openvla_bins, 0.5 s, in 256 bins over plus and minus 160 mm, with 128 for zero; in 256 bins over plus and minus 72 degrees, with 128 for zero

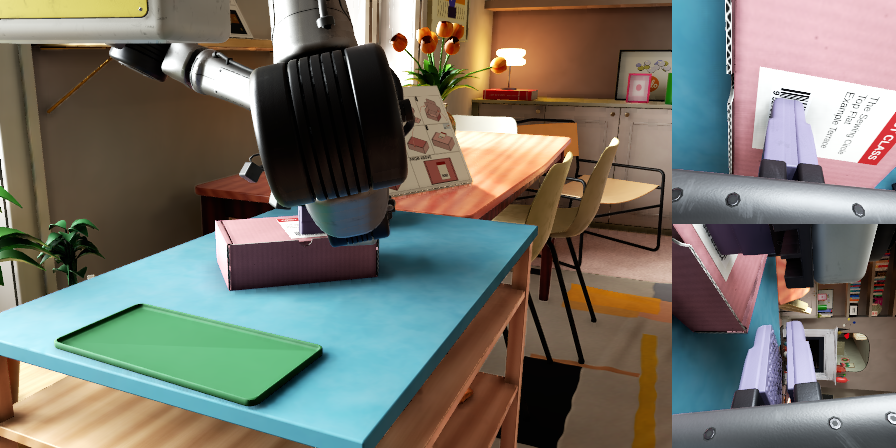R 29 -27 955, 3 -8 100, -5 -100 -8, 9. L -39 3 1042, 0 97 24, -28 -23 93, 0. Base. Camera 341, 0 -97 -25

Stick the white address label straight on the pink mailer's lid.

128 128 128 128 128 128 25 128 114 125 128 128 128 1 128 128 128
